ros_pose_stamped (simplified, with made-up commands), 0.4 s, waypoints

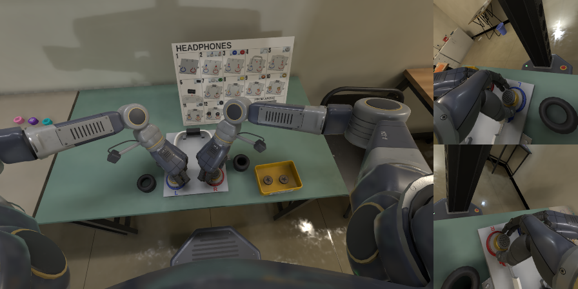R 343 -21 848, 0 0 -100, -67 74 -1, 46, tips 15 16 125, 24 77 126, 6 77 125, -10 40 62, -22 40 58. L 343 112 849, 0 0 -100, 69 73 1, 45, tips 15 -17 124, 24 -77 125, 6 -77 125, -10 -40 64, -22 -40 57. Base. Head -5 60. Camera 101 -6 1455, 50 -4 -87, -9 -100 0
right_pose: {position: {x: 0.3433, y: -0.0206, z: 0.8479}, orientation: {x: -0.360, y: 0.933, z: -0.003, w: 0.000}}
right_gripper: {position: 0.0459}
right_thumb: {thumb_x: 0.0149, thumb_y: 0.0161, thumb_z: 0.1245}
right_index: {index_x: 0.0237, index_y: 0.0772, index_z: 0.1256}
right_middle: {middle_x: 0.0060, middle_y: 0.0769, middle_z: 0.1253}
right_ring: {ring_x: -0.0097, ring_y: 0.0404, ring_z: 0.0624}
right_little: {little_x: -0.0220, little_y: 0.0399, little_z: 0.0578}
left_pose: {position: {x: 0.3428, y: 0.1120, z: 0.8489}, orientation: {x: 0.369, y: 0.929, z: 0.003, w: 0.001}}
left_gripper: {position: 0.0453}
left_thumb: {thumb_x: 0.0153, thumb_y: -0.0167, thumb_z: 0.1243}
left_index: {index_x: 0.0235, index_y: -0.0770, index_z: 0.1254}
left_middle: {middle_x: 0.0063, middle_y: -0.0770, middle_z: 0.1252}
left_ring: {ring_x: -0.0104, ring_y: -0.0403, ring_z: 0.0636}
left_little: {little_x: -0.0220, little_y: -0.0396, little_z: 0.0568}
base: {forward: 0.0000, left: 0.0000, turn_left: 0.000}
head: {pan: -0.089, tilt: 1.046}

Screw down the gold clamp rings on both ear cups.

right_pose: {position: {x: 0.3421, y: -0.0191, z: 0.8485}, orientation: {x: -0.693, y: 0.721, z: -0.001, w: -0.001}}
right_thumb: {thumb_x: 0.0147, thumb_y: 0.0162, thumb_z: 0.1245}
right_index: {index_x: 0.0237, index_y: 0.0773, index_z: 0.1256}
right_ring: {ring_x: -0.0097, ring_y: 0.0404, ring_z: 0.0651}
right_little: {little_x: -0.0210, little_y: 0.0397, little_z: 0.0593}
left_pose: {position: {x: 0.3418, y: 0.1136, z: 0.8488}, orientation: {x: -0.016, y: 1.000, z: 0.004, w: -0.001}}
left_gripper: {position: 0.0456}
left_thumb: {thumb_x: 0.0155, thumb_y: -0.0167, thumb_z: 0.1243}
left_index: {index_x: 0.0233, index_y: -0.0769, index_z: 0.1254}
left_middle: {middle_x: 0.0062, middle_y: -0.0763, middle_z: 0.1252}
left_ring: {ring_x: -0.0104, ring_y: -0.0402, ring_z: 0.0651}
left_little: {little_x: -0.0210, little_y: -0.0396, little_z: 0.0588}
head: {pan: -0.088, tilt: 1.044}
